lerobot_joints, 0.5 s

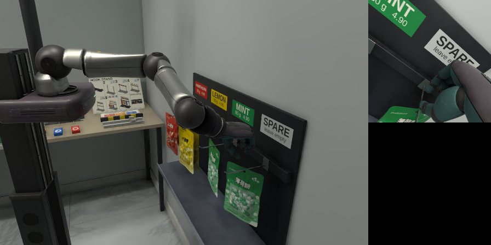R joints -1 94 -80 76 -31 -87 79, 663 -257 1152, 33 10 -94, 89 29 35, 8, tips 15 31 124, 15 63 125, 6 44 74, -10 40 66, -22 39 60. Torso joints 977. Camera 438 -947 1522, 7 93 -36, 100 -8 0
{"j1.pos": -1.3, "j2.pos": 93.6, "j3.pos": -80.2, "j4.pos": 76.5, "j5.pos": -31.2, "j6.pos": -87.3, "j7.pos": 79.0, "grip.pos": 8, "thumb_x.pos": 14.9, "thumb_y.pos": 30.8, "thumb_z.pos": 124.3, "index_x.pos": 15.2, "index_y.pos": 63.3, "index_z.pos": 125.1, "middle_x.pos": 6.4, "middle_y.pos": 43.8, "middle_z.pos": 74.1, "ring_x.pos": -10.1, "ring_y.pos": 40.2, "ring_z.pos": 66.3, "little_x.pos": -21.6, "little_y.pos": 39.2, "little_z.pos": 59.6, "t1.pos": 976.9}

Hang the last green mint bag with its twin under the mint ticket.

{"j1.pos": 5.1, "j2.pos": 93.8, "j3.pos": -79.7, "j4.pos": 68.2, "j5.pos": -31.1, "j6.pos": -85.7, "j7.pos": 79.3, "grip.pos": 8, "thumb_x.pos": 15.0, "thumb_y.pos": 30.6, "thumb_z.pos": 124.3, "index_x.pos": 15.0, "index_y.pos": 63.7, "index_z.pos": 125.1, "middle_x.pos": 5.7, "middle_y.pos": 43.6, "middle_z.pos": 73.9, "ring_x.pos": -10.2, "ring_y.pos": 40.3, "ring_z.pos": 66.5, "little_x.pos": -21.3, "little_y.pos": 39.4, "little_z.pos": 60.1, "t1.pos": 976.9}
